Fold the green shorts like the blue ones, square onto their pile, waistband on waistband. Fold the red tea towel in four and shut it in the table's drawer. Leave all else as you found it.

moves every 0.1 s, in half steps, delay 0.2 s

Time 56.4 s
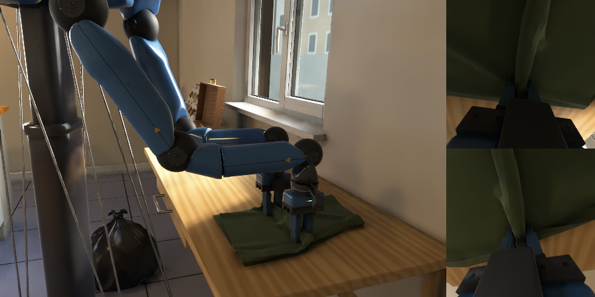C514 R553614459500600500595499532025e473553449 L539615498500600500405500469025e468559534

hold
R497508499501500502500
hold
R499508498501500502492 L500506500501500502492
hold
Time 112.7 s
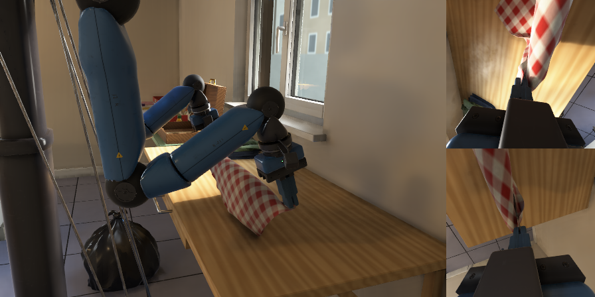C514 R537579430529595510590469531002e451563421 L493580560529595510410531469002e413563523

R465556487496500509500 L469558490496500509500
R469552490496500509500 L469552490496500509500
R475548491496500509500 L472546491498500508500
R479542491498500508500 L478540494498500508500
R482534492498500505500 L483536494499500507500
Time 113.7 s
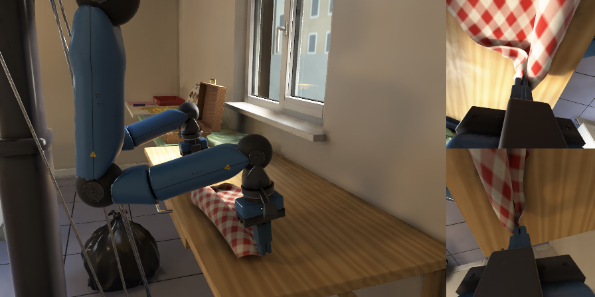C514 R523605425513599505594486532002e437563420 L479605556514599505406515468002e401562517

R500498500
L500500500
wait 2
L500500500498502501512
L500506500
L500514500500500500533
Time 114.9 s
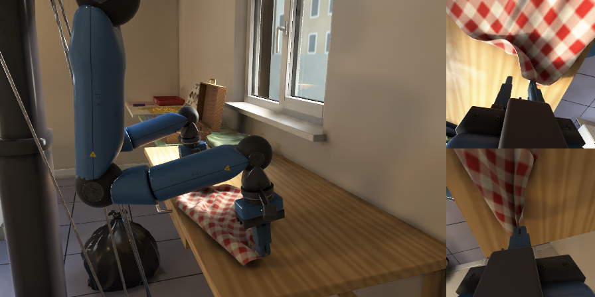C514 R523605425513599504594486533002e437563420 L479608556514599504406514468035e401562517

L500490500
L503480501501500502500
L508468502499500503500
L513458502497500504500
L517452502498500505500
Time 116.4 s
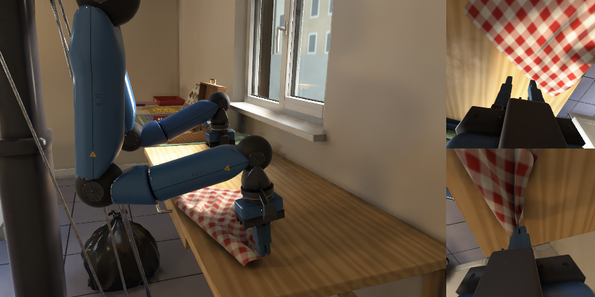C514 R523605425513599504594486533002e437563420 L503595551504600502406504465035e428561527

L572500469499498503500
L567502472498498501500
L564512475
L561522477
L556534478
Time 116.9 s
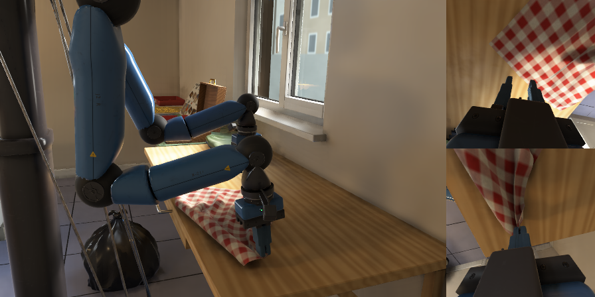C514 R523605425513599504594486533002e437563420 L524595543500600500407500462035e447555529

L552540478
L543540483
L535536485
L527530487
L520524491
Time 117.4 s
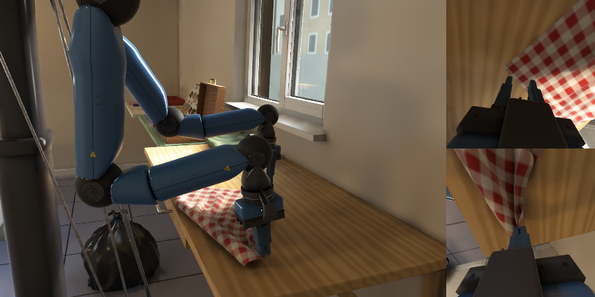C514 R523605425513599504594486533002e437563420 L540606536500600500407500462035e461548527

L511512496
hold
hold
hold
L497504504500496500500
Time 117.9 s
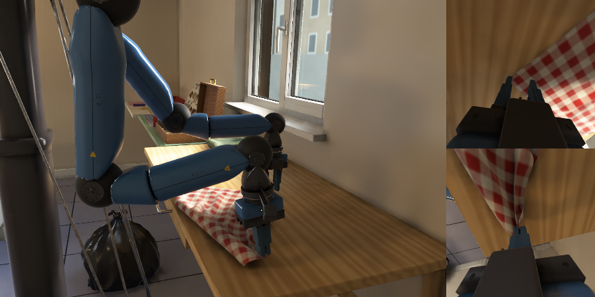C514 R523605425513599504594486533002e437563420 L543610535500600500407500462035e464546527

L498512508500494500500
L498518508500494500500
L498520505500494500500
L499520503500496500500
L501518502500498500500
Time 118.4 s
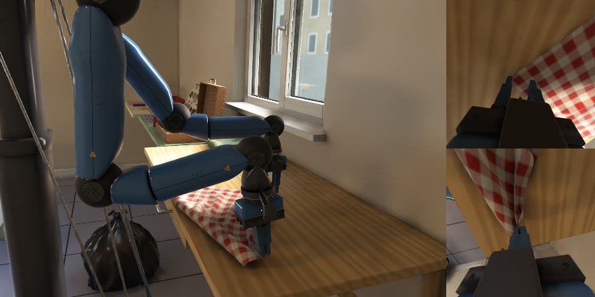C514 R523605425513599504594486533002e437563420 L543613536500600500409500459035e463546528

L500512500
L500506500
hold
hold
L500506500500500500497
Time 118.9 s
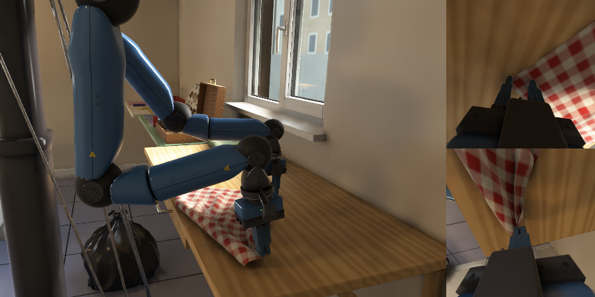C514 R523605425513599504593486533002e437563420 L543615536501600500410501457035e464546528

hold
hold
hold
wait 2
L497506499500500500497
L497506499500500500496
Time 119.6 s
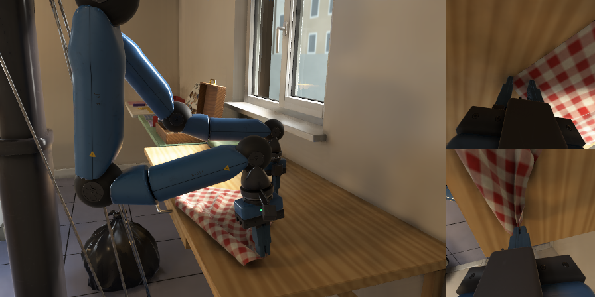C514 R523605425513599504594486533002e437563420 L543615536501600500410501457032e464545528

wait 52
L500506500500500500497
hold
hold
hold
hold
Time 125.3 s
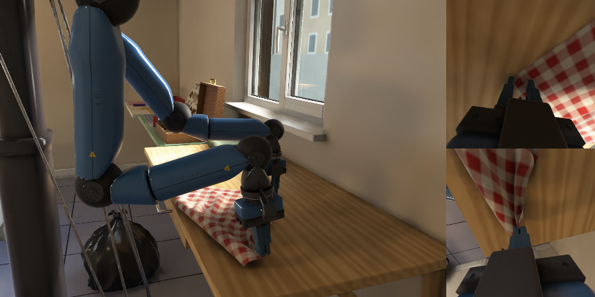C514 R523605425513599504594486533002e437563420 L543615536501600500410501457026e464546528

hold
L498506501500500500497
hold
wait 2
L497506499500500500497
hold
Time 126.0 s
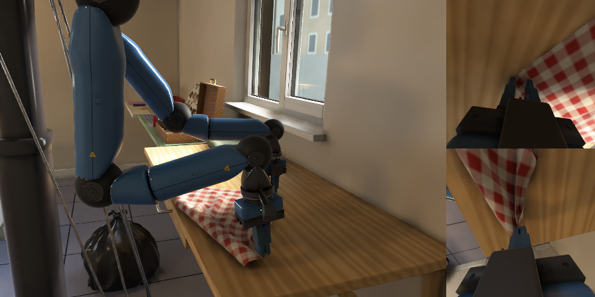C514 R523605425513599504594486532002e437563420 L543615536501600500410501457023e464546528

hold
hold
L498506501499500503497
hold
L498506501500500500500
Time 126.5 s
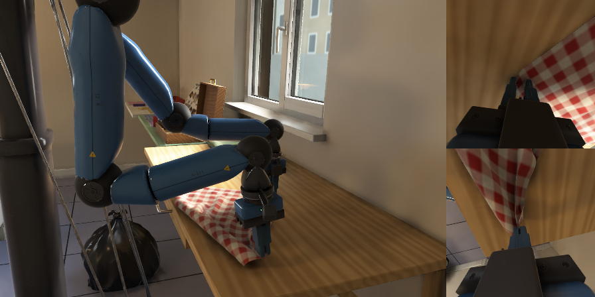C514 R523605425513599504594486533002e437563420 L543615536501600500410501457018e464546528

hold
L498506501500500500497
hold
hold
hold
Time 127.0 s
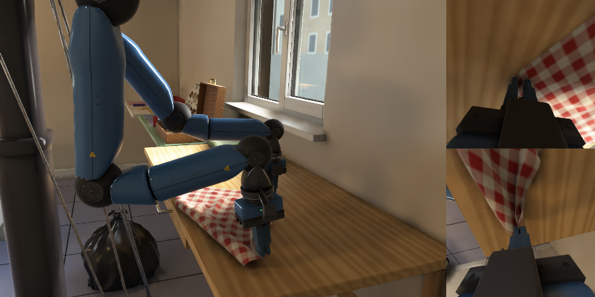C514 R523605425513599504594486533002e437563420 L543615536501600500410501457015e464546528

L497506499500500500497
L497506499500500500496
hold
hold
L498506501501500502494
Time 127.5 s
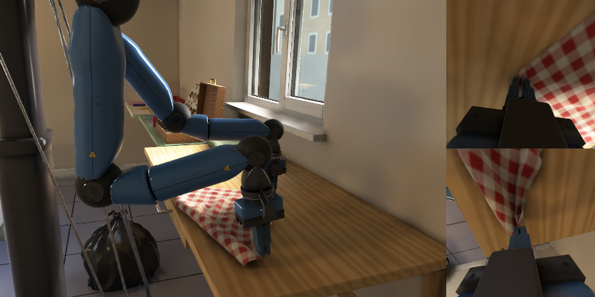C514 R523605425513599504594486533002e437563420 L543615536501600500410501457011e464546528

L498506501501500502494
hold
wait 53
R503496501 L497498499
R504494503 L497488499
R505490504502500499500 L498476501
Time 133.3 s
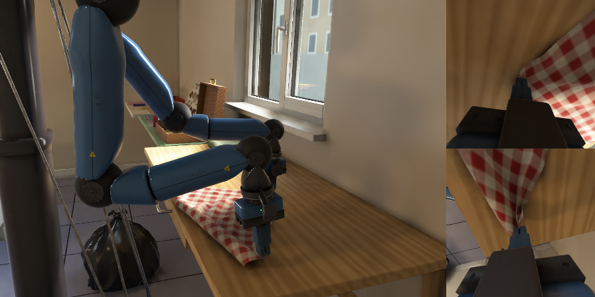C514 R523605425513599504594486533002e437563420 L543615536501600501410501457001e464546528

R505488504501500497500 L497466502
R505484504 L495460503500502500500
R508480507501500497500 L496456505499502498500
R516468512502500495500 L495452507500502496500
R525458516503500494500 L492450511503504494500
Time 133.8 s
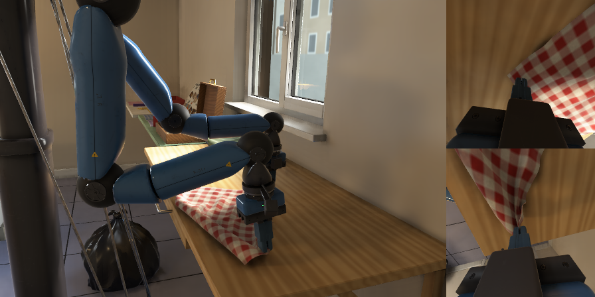C514 R525602426515599505593485532002e438563420 L542608537501600501409501458000e463547528

R531450519504500491500 L490446515504504491500
R534448520504500491500 L487442519503504489500
R534446520503500489500 L485440522505504488500
R534446520504500491500 L484440525506504490500
R537446521504500491500 L485442527504504491500
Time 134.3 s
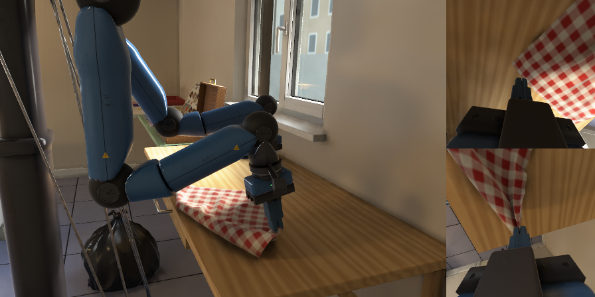C514 R532590431522597507592477532002e445563420 L540594540508600502408509461000e457550528

R540448521504500491500 L485442527504502491500
R538448522503500489500 L488442523503502489500
R537448521503500489500 L490440524505504488500
R537448521505500488500 L490442524507504487500
R536448523504500486500 L493446520507502484500
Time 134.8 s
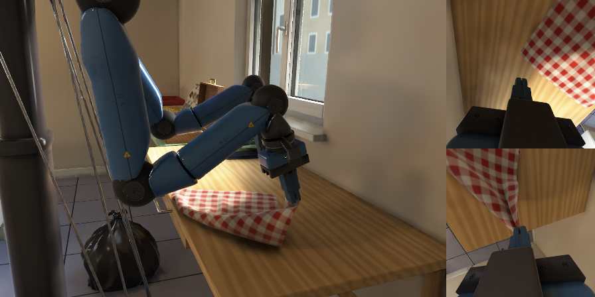C514 R543574437532594511589467531002e459562422 L536576548520598506409521464000e453552530

R537448525504500486500 L494448522506502483500
R539448524506500485500 L494446522506502483500
R539448524506500485500 L496446521506502483500
R537448525504500486500 L496446521506502483500
R536446523505500488500 L497444520506500483500
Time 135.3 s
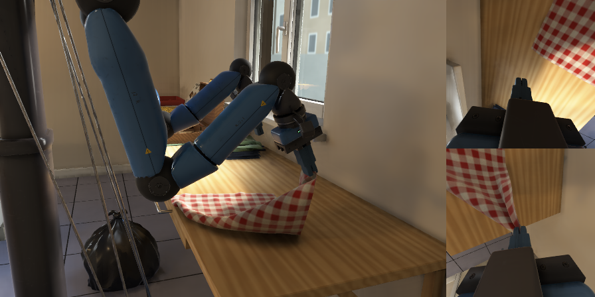C514 R552561443542590514585456529002e468561424 L534562553534593511412536468000e451553531

R535446522504500486500 L498444517508502482500
R534444520506500485500 L497444515508502482500
R531442519506500485500 L499442514506500483500
R528444517506500485500 L501442513506500483500
R524448514504500486500 L501448511506500485500
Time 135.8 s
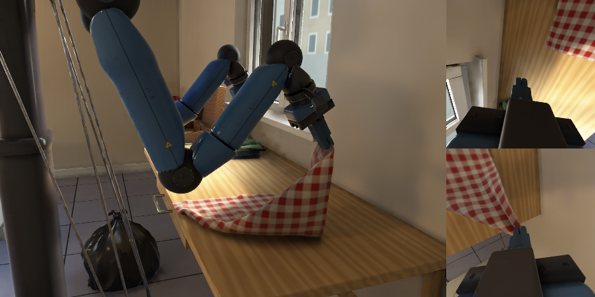C514 R562547449553583518579444527002e479557427 L533547558549585517419552472000e450553533

R522450511505500488500 L503452510504500486500
R519454510503500489500 L505456509504500486500
R516462507503500489500 L504462507505500488500
R513466507504500491500 L501468506504500491500
R510470506503500494500 L500472504502500492500
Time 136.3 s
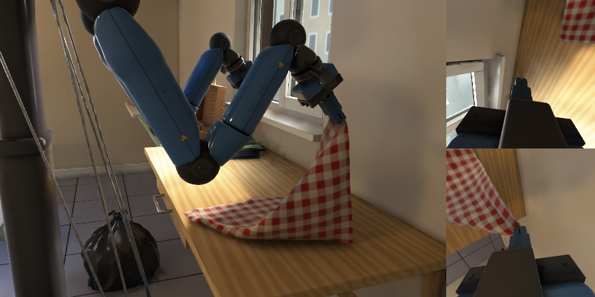C514 R569533453562576521572435525002e487553430 L534533561561577521428564475000e453552535

R507476505502500495500 L501476502503500494500
R504488503 L503488501
hold
hold
L498498501499500498500
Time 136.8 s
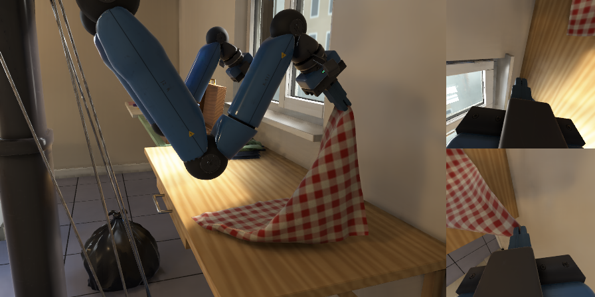C514 R571526454566572522568430523002e491551431 L534526562566572523432570477000e454551536

hold
hold
hold
hold
hold
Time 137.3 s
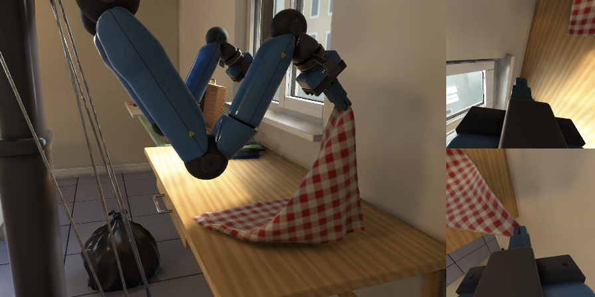C514 R571526454566572522568430523002e491551431 L534526562566571522432570477000e454551536

hold
hold
hold
hold
hold
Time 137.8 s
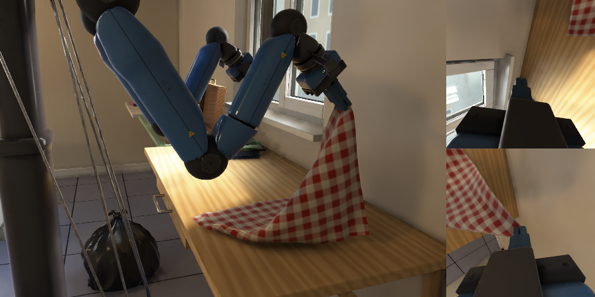C514 R571526454566572522568430523002e491551431 L534526562566571522432570477000e454551536

hold
hold
hold
hold
hold
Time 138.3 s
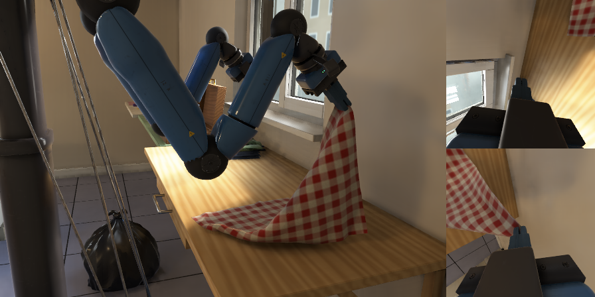C514 R571526454566572522568430523002e491551431 L534526562566571522432570477000e454551536

hold
hold
R500500500 L503510496497498504506
R500504500 L506520490495494507509
R500506500498500501500 L508528486491492509500
R499508498499500503500 L510534485490490510516
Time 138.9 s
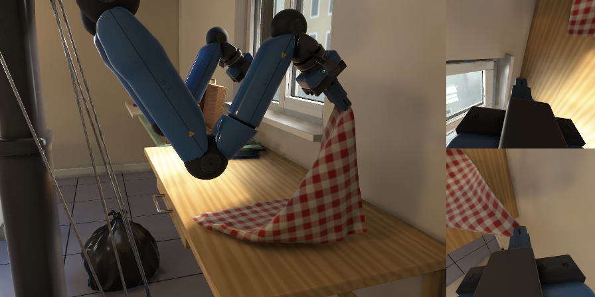C514 R571526454566572522568430523002e491551431 L534527562565572522432569476000e454551536

R499510498 L513542481487488514500
R501512497499500503500 L515550478485486515510
R501512497497500504500 L515556473484484516500
R501514497497500504500 L516562471483484519509
R499516498499500503500 L517564470483484519500
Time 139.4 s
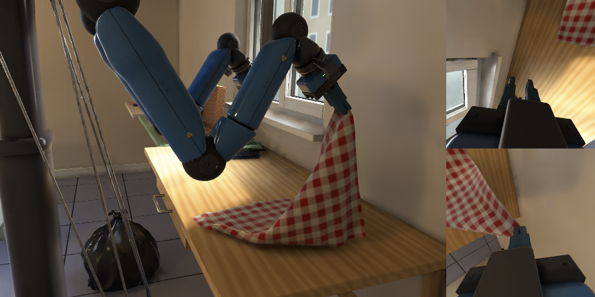C514 R572529454564574522570432524002e490552431 L538539557553583520427556460026e456550532

R499514498499500503500 L519566469483482519507
R501514497500500504500 L518566467483482519500
R501514497500500504500 L517566465482482517500
R501514497497500504500 L517566465485478515500
R501514497497500504500 L519566464488476516500
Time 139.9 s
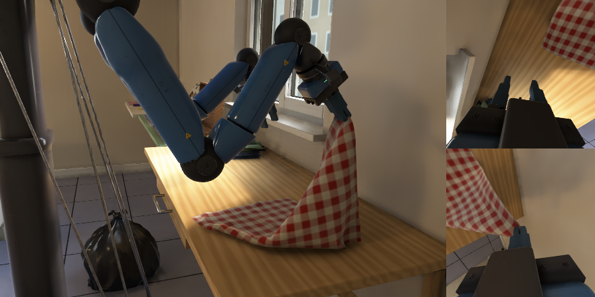C514 R572533454562576521572435524002e489552430 L543556549536592514427537442042e459549530

R499514498 L521568463490476515500
R501514497499500503500 L520568461489474513500
R501514497498500505500 L520570461489474513500
R501514497 L520572461490476515500
R501514497499500503500 L518572462490476515500
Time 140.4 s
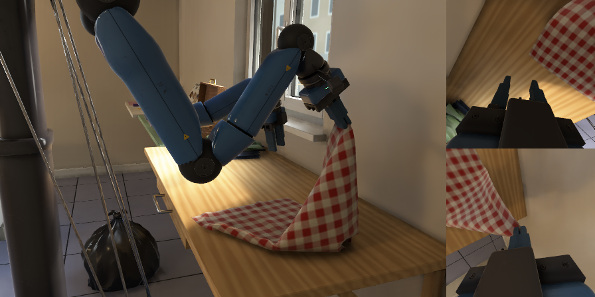C514 R572537453559579520574438525002e488553430 L549577538517598508441517421042e464546526

R501516497497500504500 L516572463489476513500
R501516497498500505500 L512570468491478509500
R499514498 L510564474495482507500
R498512497499500503500 L509558479496486505500
R500512496497500504500 L509550483497488504500
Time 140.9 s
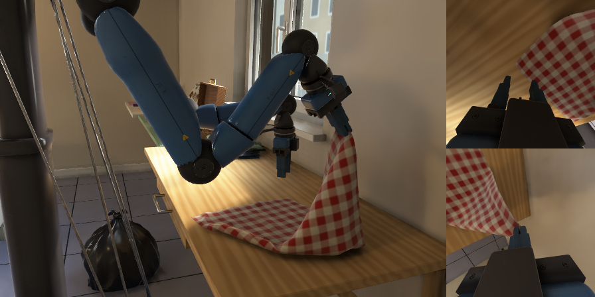C514 R572541452556581519577441526002e487553430 L553595529505600502457504410042e471541525

R501510497 L507540487499490503500
R500506500 L504530491498494501500
R500502500501500502500 L502516495
L499504498500498500500
hold
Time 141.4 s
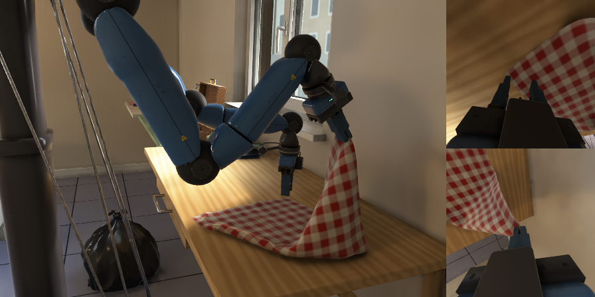C514 R573545452554582518578443527002e487553429 L555608524500600500467500406042e476535523

hold
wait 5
L500500500
L500502500
L503508498
L505516497500498500500
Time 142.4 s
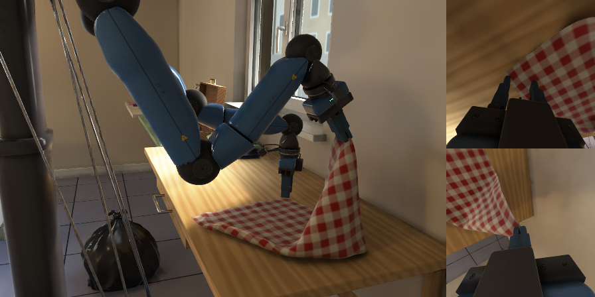C514 R573545452553583518578444527002e487553429 L555609524500600500467500405042e477535523

L504520495500496500500
L501522497500496500500
L502520499
L500518500
L498512501
